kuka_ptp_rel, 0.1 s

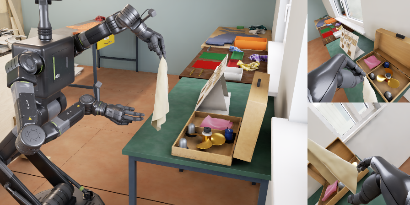R joints 35 40 -63 128 -26 -71 154, 487 -83 960, 71 67 -25, 69 -73 0, 80, tips 15 -1 124, 23 95 125, 6 94 125, -10 41 66, -21 39 59. L joints 121 -7 -92 55 71 -110 132, 580 -25 1210, 40 -13 -91, -31 -95 0, 0, tips 16 -43 125, 26 -51 126, 8 -49 126, -10 -43 56, -22 -42 51. Torso joints 282. Base. Camera 930 -1431 1556, -24 90 -36, 96 27 2

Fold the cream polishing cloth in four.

R: PTP_REL {A1 -0.31, A2 0.10, A3 -0.04, A4 -0.32, A5 -0.33, A6 0.66, A7 0.35}
